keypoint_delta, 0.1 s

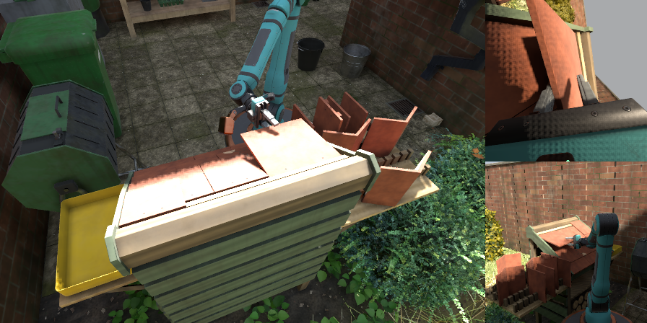R 113 678 756, 53 6 -85, 3 -100 -6, 41. Base. Camera 1630, 0 75 66, 100 0 0

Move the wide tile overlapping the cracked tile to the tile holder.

R519497500474460479469485490 B500500500
